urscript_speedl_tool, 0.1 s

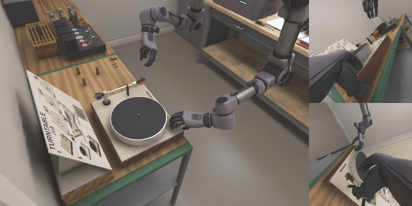R -29 610 885, -39 88 -26, 49 -3 -87, 50, tips 15 15 124, 23 79 125, 5 80 125, -11 40 66, -27 38 59. L 145 771 602, -47 87 12, 85 49 -21, 54, tips 15 -13 124, 24 -81 125, 5 -82 124, -14 -81 122, -35 -81 110. Base. Camera 1697, 3 72 69, 100 -4 0

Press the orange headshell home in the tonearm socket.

speedl(in_tool([0.032, 0.001, 0.029, 0.00, 0.00, 0.00]), a=5) # right
rq_move(144) # right
set_thumb([0.000, 0.030, 0.000]) # right
set_index([0.000, -0.030, 0.000]) # right
set_middle([0.000, -0.030, 0.000]) # right
set_ring([0.000, 0.000, 0.000]) # right
set_little([0.000, 0.000, 0.000]) # right
speedl(in_tool([0.000, 0.000, 0.000, 0.00, 0.00, 0.00]), a=5) # left
rq_move(116) # left
set_thumb([0.000, 0.000, 0.000]) # left
set_index([0.000, 0.000, 0.010]) # left
set_middle([0.000, 0.000, 0.000]) # left
set_ring([0.000, 0.000, 0.000]) # left
set_little([0.000, 0.000, 0.000]) # left
set_base([0.000, 0.000, 0.00])
